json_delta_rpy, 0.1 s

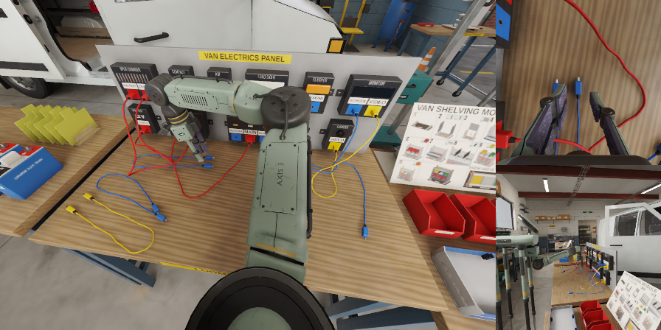R 707 256 75, 3 -26 -97, -99 -11 0, 36. Base. Head 8 46. Camera 236 12 530, 69 10 -72, 15 -99 0

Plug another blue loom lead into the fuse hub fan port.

{"arm": {"position": {"x": 0.1, "y": 0.1, "z": -7.6}, "grip": 0.23}}
